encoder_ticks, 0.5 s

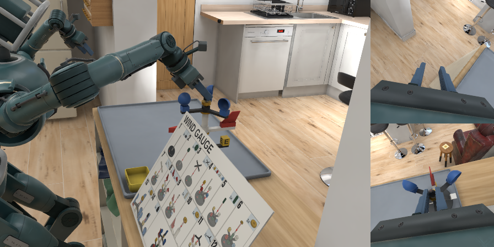R joints 134 47 -117 92 -90 64 45, 600 -271 1077, 67 0 -74, 0 -100 0, 17. L joints 146 99 -98 138 -103 113 61, 311 448 1048, 55 38 -74, 57 -82 0, 35. Torso joints 268. Base. Camera 193 -1227 1450, 31 86 -41, 95 -32 4
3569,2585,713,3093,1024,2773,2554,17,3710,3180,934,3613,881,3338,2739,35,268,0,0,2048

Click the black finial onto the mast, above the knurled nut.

3555,2591,707,3108,1006,2758,2569,0,3709,3176,933,3611,881,3337,2740,35,267,0,0,2048
